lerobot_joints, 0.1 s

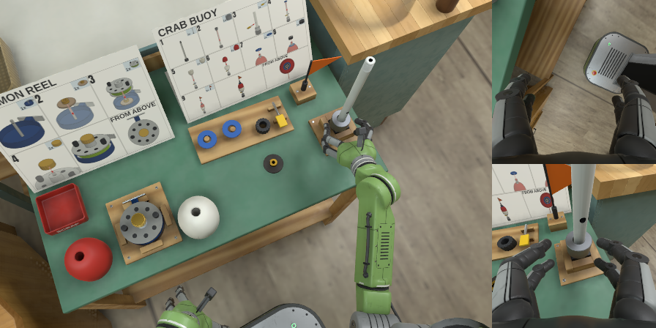R joints 33 -25 47 85 31 -60 89, 554 -446 103, 79 -28 -55, -33 -94 0, 68, tips 18 -42 147, 18 42 147, -18 41 146, -18 -41 146. L joints -15 -42 49 110 128 144 162, 326 109 56, 8 -11 -99, -92 -38 -4, 126, tips 18 74 147, 18 -74 147, -18 -74 147, -18 74 147. Torso joints 697. Camera 281 -1 1157, 28 -16 -95, -48 -88 0
{"right_j1.pos": 33.0, "right_j2.pos": -25.4, "right_j3.pos": 47.3, "right_j4.pos": 85.0, "right_j5.pos": 30.8, "right_j6.pos": -60.1, "right_j7.pos": 89.4, "right_grip.pos": 54, "right_thumb_x.pos": 18.4, "right_thumb_y.pos": -41.6, "right_thumb_z.pos": 147.1, "right_index_x.pos": 18.4, "right_index_y.pos": 42.4, "right_index_z.pos": 146.8, "right_middle_x.pos": -18.4, "right_middle_y.pos": 41.5, "right_middle_z.pos": 146.5, "right_ring_x.pos": -18.4, "right_ring_y.pos": -41.5, "right_ring_z.pos": 146.4, "left_j1.pos": -14.9, "left_j2.pos": -42.4, "left_j3.pos": 49.4, "left_j4.pos": 110.5, "left_j5.pos": 128.1, "left_j6.pos": 144.3, "left_j7.pos": 162.0, "left_grip.pos": 100, "left_thumb_x.pos": 18.4, "left_thumb_y.pos": 74.0, "left_thumb_z.pos": 146.6, "left_index_x.pos": 18.4, "left_index_y.pos": -74.1, "left_index_z.pos": 146.5, "left_middle_x.pos": -18.4, "left_middle_y.pos": -74.1, "left_middle_z.pos": 146.5, "left_ring_x.pos": -18.4, "left_ring_y.pos": 74.1, "left_ring_z.pos": 146.5, "t1.pos": 696.7}

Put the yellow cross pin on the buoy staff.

{"right_j1.pos": 30.4, "right_j2.pos": -30.6, "right_j3.pos": 48.9, "right_j4.pos": 89.5, "right_j5.pos": 34.1, "right_j6.pos": -62.8, "right_j7.pos": 87.2, "right_grip.pos": 37, "right_thumb_x.pos": 18.4, "right_thumb_y.pos": -29.3, "right_thumb_z.pos": 146.1, "right_index_x.pos": 18.4, "right_index_y.pos": 30.1, "right_index_z.pos": 146.3, "right_middle_x.pos": -18.4, "right_middle_y.pos": 29.2, "right_middle_z.pos": 146.5, "right_ring_x.pos": -18.4, "right_ring_y.pos": -29.3, "right_ring_z.pos": 146.4, "left_j1.pos": -14.9, "left_j2.pos": -42.3, "left_j3.pos": 49.4, "left_j4.pos": 110.4, "left_j5.pos": 128.1, "left_j6.pos": 144.3, "left_j7.pos": 162.0, "left_grip.pos": 100, "left_thumb_x.pos": 18.4, "left_thumb_y.pos": 74.0, "left_thumb_z.pos": 146.6, "left_index_x.pos": 18.4, "left_index_y.pos": -74.1, "left_index_z.pos": 146.5, "left_middle_x.pos": -18.4, "left_middle_y.pos": -74.1, "left_middle_z.pos": 146.5, "left_ring_x.pos": -18.4, "left_ring_y.pos": 74.1, "left_ring_z.pos": 146.5, "t1.pos": 696.7}
